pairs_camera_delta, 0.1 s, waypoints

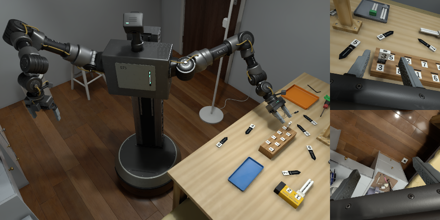R -564 31 1197, 0 72 70, 99 10 -10, 110. L 694 48 1443, 56 82 -14, -77 45 -46, 60. Camera 1157, 0 -72 -70

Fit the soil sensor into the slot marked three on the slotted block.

R: position x=-2 y=+0 z=+1 rotation rx=+0.0 ry=+0.2 rz=+0.1 | L: position x=-13 y=-29 z=-10 rotation rx=-0.7 ry=+0.4 rz=-0.2
